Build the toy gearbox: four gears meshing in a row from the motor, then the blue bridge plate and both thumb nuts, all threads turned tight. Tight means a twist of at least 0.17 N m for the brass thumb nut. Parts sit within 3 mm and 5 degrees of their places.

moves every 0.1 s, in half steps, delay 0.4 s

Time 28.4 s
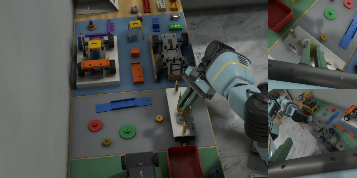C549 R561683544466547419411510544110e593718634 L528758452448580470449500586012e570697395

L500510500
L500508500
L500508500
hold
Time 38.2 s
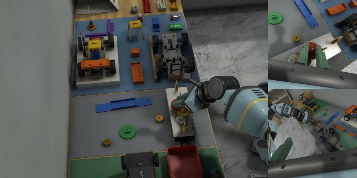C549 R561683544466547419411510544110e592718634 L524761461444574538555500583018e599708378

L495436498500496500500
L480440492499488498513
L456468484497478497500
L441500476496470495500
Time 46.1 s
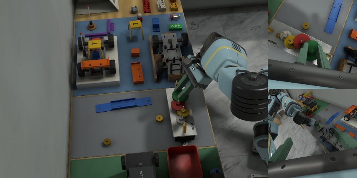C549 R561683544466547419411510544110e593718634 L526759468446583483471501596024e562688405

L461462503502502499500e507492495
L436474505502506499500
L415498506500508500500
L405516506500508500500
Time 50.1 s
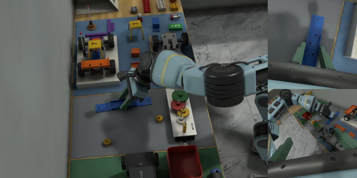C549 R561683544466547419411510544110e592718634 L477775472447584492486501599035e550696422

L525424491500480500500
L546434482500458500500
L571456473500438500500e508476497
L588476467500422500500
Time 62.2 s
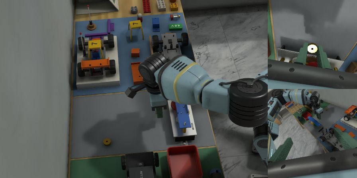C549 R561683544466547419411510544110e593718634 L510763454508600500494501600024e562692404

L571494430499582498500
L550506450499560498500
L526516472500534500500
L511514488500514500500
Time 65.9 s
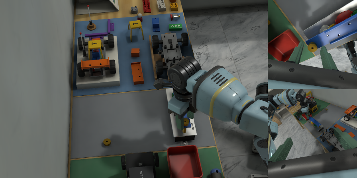C549 R561683544466547419411510544110e593718634 L529755435506600494565501576044e582697386

L500502500499410504500
L500500500499410504500e510510492
L500500500501410502500
L500502500501410502500
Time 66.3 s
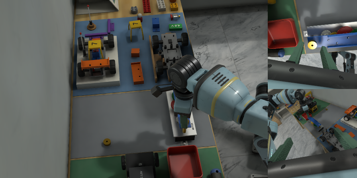C549 R561683544466547419411510544110e593718634 L529752436507600499519500598044e584696385

L498500501499408503500
L497500499497408503500
L499500498498410501500
L500500500498410501500
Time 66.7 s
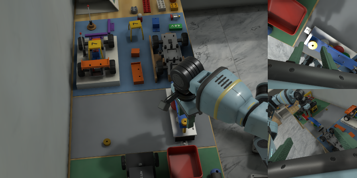C549 R561683544466547419411510544110e593718634 L529752436504600502454500589044e585698384

L500500500498410501500e498504501
L500502500497418499500
L501502497497438499500
L499498498498460501500
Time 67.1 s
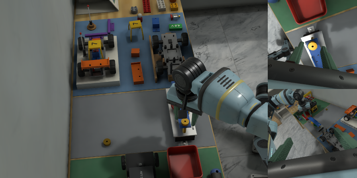C549 R561683544466547419411510544110e593718634 L529753436501600502409500541044e586697383

L500500500500480500500
hold
hold
hold
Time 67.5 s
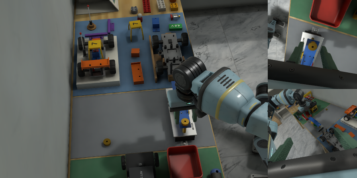C549 R561683544466547419411510544110e592718634 L529753435501600500401501484044e586698384

L498508501
L498516501
L497520499
L500518500
L500510500
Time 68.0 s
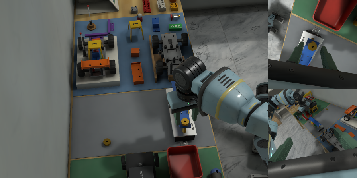C549 R561683544466547419411510544110e592718634 L529753435501600500403501475044e586697384

hold
hold
L500500500500500500468
hold
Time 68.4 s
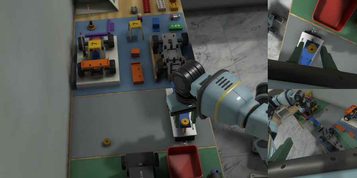C549 R561683544466547419411510544110e592718634 L529756435501600500403501476044e586698384

hold
hold
hold
hold
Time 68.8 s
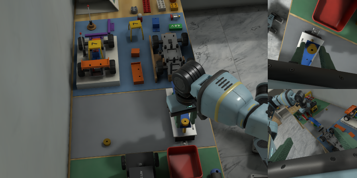C549 R561683544466547419411510544110e592718634 L529757435501600500403501476030e586698384

L498500501500548500500
L498500501498594501500
L498500501500612500500
L498500501500616500500e499508498
L500500500500618500500
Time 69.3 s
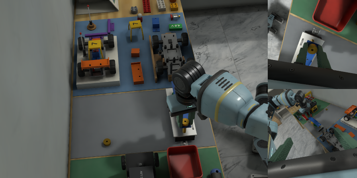C549 R561683544466547419411510544110e592718634 L529757436501600500402501479024e586698384

L500500500500620500500
L500500500500620500500
L500500500500620500500
L499500498500620500500
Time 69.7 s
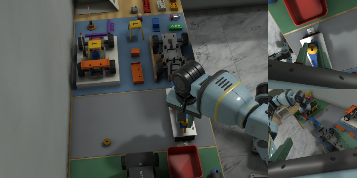C549 R561683544466547419411510544110e592718634 L529757436501600500413501549024e585698384

L499500498500622500500
L499500498498620501500e499508498
L499500498498616501500
L499500498500616500500
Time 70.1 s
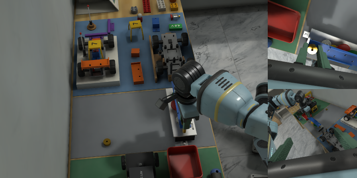C549 R561683544466547419411510544110e592718634 L529757436501600500494500600024e585698384

L499500498498616501500
L499498498498616501500
L499498498500614500500
L499498496498614501500
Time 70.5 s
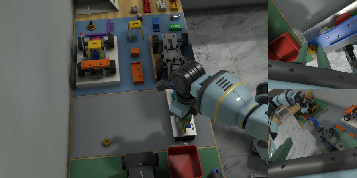C549 R561683544466547419411510544110e593718634 L529757436500600500572500569024e586699384

L499498496498616501500
L499498496498602501500e498504501
L497498497498572501500
L497498497498548501500
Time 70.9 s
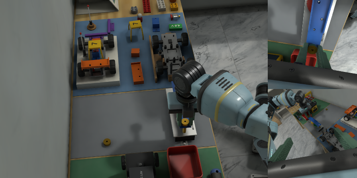C549 R561683544466547419411510544110e593718634 L529757436500600500600500491024e586698384

L497498497498540501500
L497498497498538501500
L497498497500538500500
L497498497498546501500
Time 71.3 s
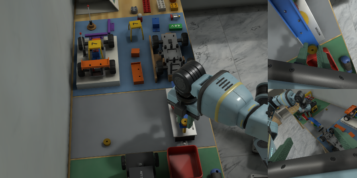C549 R561683544466547419411510544110e592718634 L529757436500600500574500433024e586699384

L497498497498574501500
L497498497498602501500
L497498499498614501500e499504498
L497498499498608501500
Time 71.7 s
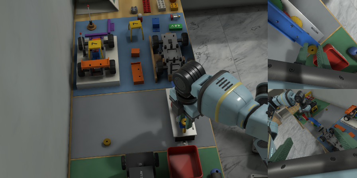C549 R561683544466547419411510544110e592718634 L529757436501600500551500414024e586699384

L497498499498568501500
hold
hold
hold
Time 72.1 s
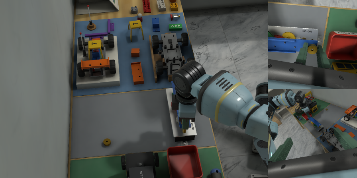C549 R561683544466547419411510544110e592718634 L529757436501600500490500400024e586699384

L497498499500494500511
L497498499500480500500
L497498499498442501500
L497498499499402503500
L497498499501382502500
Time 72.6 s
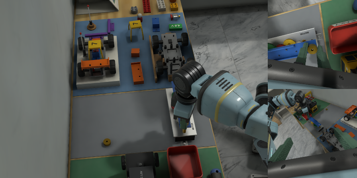C549 R561683544466547419411510544110e593718634 L529757436501600500461500408024e586699384

L500500500500380500500e499506498
L500500500500380500500
L500502500500378500500
L500500500501380502500
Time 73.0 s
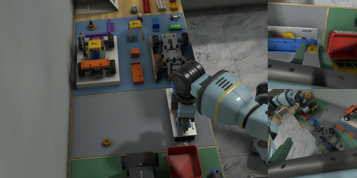C549 R561683544466547419411510544110e593718634 L529757435500600499500499400035e586698384

L500500500500380500500
L500500500502380499500
L500500500501380502500
L500500500501380502500
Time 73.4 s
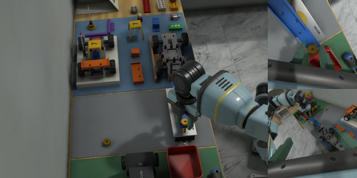C549 R561683544466547419411510544110e593718634 L529757435500600499578499437035e585699384

L500500500500380500500e499506498
L500500500500380500500
L500500500500380500500
L500498500501380502500
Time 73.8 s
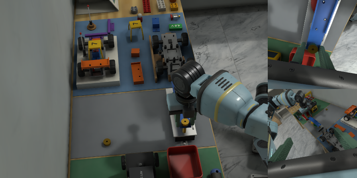C549 R561683544466547419411510544110e593718634 L529757435500600499598500520035e586698384

L500500500501380502500
L500502500500380500500
L500500500500378500500
L500500500500378500500e499508498
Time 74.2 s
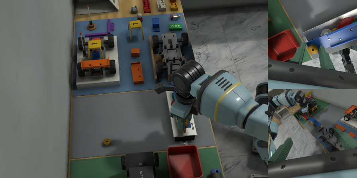C549 R561683544466547419411510544110e593718634 L529757435501600499546500589035e585698384

L501500502501380502500
L500500500500380500500
L500498500500380500500
L500500500500380500500
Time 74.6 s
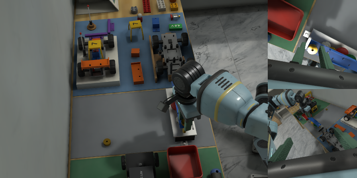C549 R561683544466547419411510544110e593718634 L529757435501600499460501592035e585698384

L500500500501388502477
L500500500501430502500
L500500500500474500500
hold
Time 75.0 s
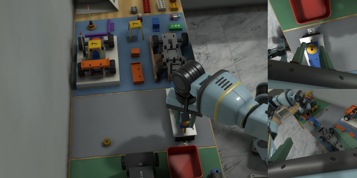C549 R561683544466547419411510544110e592718634 L529757435501600499407501538035e585698384

hold
hold
L497500499500548500500
L497500499500596500500
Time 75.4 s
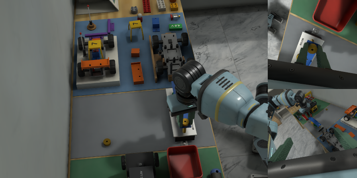C549 R561683544466547419411510544110e592718634 L529757436500600499403500474022e586698384

L497500499500614500500e501506497
L498500501500616500500
L500500500500618500500
L500500500499618498500
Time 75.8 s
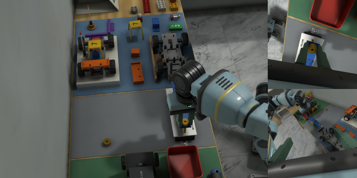C549 R561683544466547419411510544110e592718634 L529757436500600499401500486022e586698384

L499500498499616498500
L499500498500616500500
L499500498498616501500e501506497
L499500498498616501500
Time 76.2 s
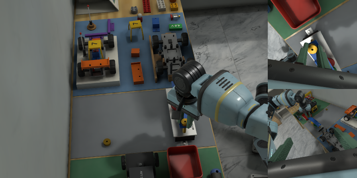C549 R561683544466547419411510544110e593718634 L529757436500600500431500573022e586698384

L499500498498616501500
L499500498498616501500
L499500498498616501500
L499500498498616501500
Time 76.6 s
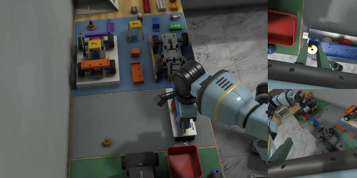C549 R561683544466547419411510544110e593718634 L529757436500600500510500600022e586698384

L499500498498616501500e496506501
L499500498498616501500
L499500496498616501500
L499500496498616501500
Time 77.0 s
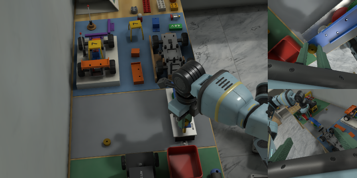C549 R561683544466547419411510544110e593718634 L529757436500600500582500558022e586698384

L499500496498614501500
L499500498498616501500
L497500499498616501500
L497500499498616501500e499504498
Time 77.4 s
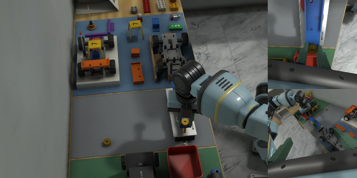C549 R561683544466547419411510544110e592718634 L529757436501600500597499476022e586699384

L497500497498614501500
L497500497498616501500
L497500499498612501500
L497500499500578500500
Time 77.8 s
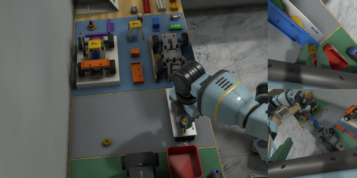C549 R561683544466547419411510544110e592718634 L529757436501600500546500411022e586698384

L497500499500532500500
hold
hold
L500500500500500500500
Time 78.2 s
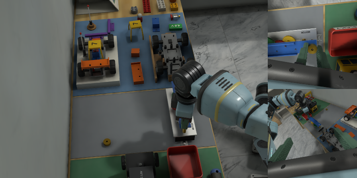C549 R561683544466547419411510544110e593718634 L529757436501600500467500405022e586698384

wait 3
L497500499500494500513
L497500499500480500500
L497500499501442502500
L500500500501402502500
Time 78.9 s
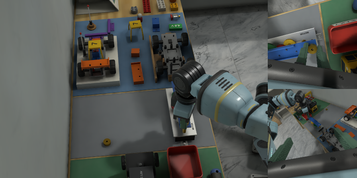C549 R561683544466547419411510544110e593718634 L529757436501600500461500408022e586698384

L500500500500384500500
L500500500500380500500
L500500500500380500500e496504501
L500500500500380500500
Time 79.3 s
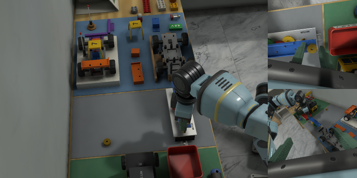C549 R561683544466547419411510544110e593718634 L529757435500600500480500402035e586698384

L500500500500380500500
L501498502501378502500
L500500500501380502500
L500500500502380499500
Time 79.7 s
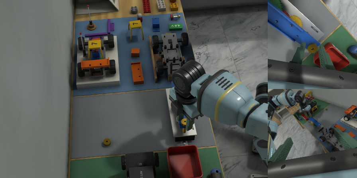C549 R561683544466547419411510544110e593718634 L529757436500600499562499421035e586698384

L500500500502380499500e498504501
L500500500500380500500
L502500499500380500500
L500500500501380502500
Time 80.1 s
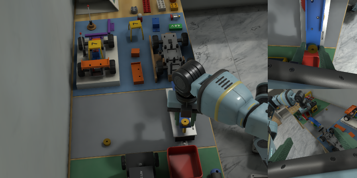C549 R561683544466547419411510544110e593718634 L529757436500600499600500498035e586697384

L500500500501380502500
L500500500500380500500
L500500500500378500500e496504501
L500500500500378500500
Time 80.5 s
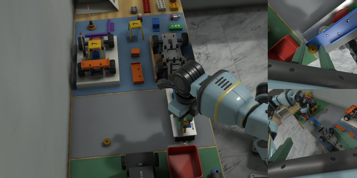C549 R561683544466547419411510544110e593718634 L529757435501600500565500576035e586698384

L500500500500380500500
L500500500500380500500
L500500500500380500500
L500500500500380500500
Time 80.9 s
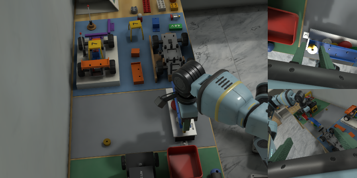C549 R561683544466547419411510544110e593718634 L529757436500600500493500600035e586697384

L500500500500380500500e499508498
L500500500501388502477
L500502500500428500500
hold
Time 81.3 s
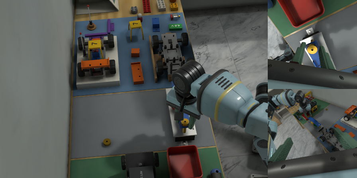C549 R561683544466547419411510544110e593718634 L529757435501600499418501557035e585697384

hold
hold
hold
L498500501500548500500
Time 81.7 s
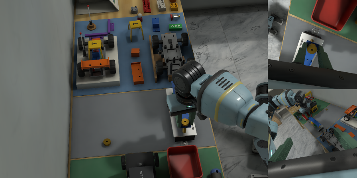C549 R561683544466547419411510544110e593718634 L529757435501600499403501475024e586698384

L498500501500596500500
L498498501500614500500
L498498501500616500500
L498498501500618500500
L500498500500616500500
